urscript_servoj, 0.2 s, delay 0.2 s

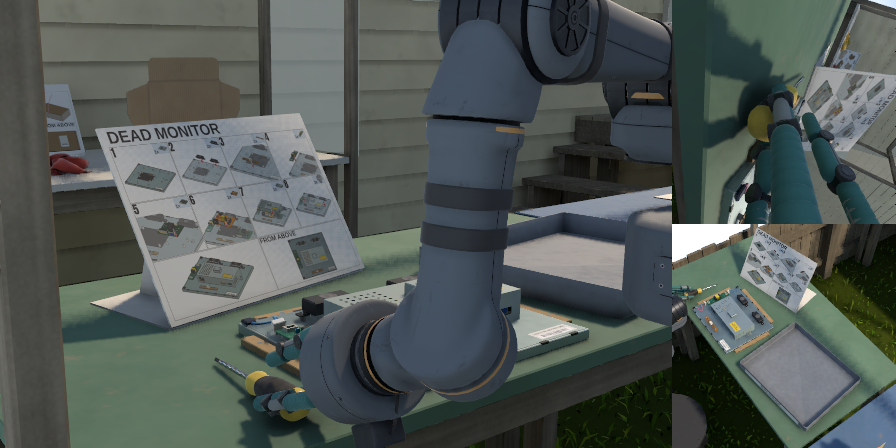R joints -4 -96 74 99 -95 78 1, 423 336 33, 90 -6 -43, 28 85 45, 39. Torso joints 813. Base. Camera -252 756 362, 79 -57 -20, -59 -81 0
servoj([-0.0692, -1.6727, 1.2845, 1.7350, -1.6607, 1.3622, 0.0117])
rq_move(178)
set_torso([0.813])
set_base([0.000, 0.000, 0.0000])

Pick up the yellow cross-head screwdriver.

servoj([0.0444, -1.7210, 0.9549, 1.8761, -1.5672, 1.3186, 0.0286])
rq_move(194)
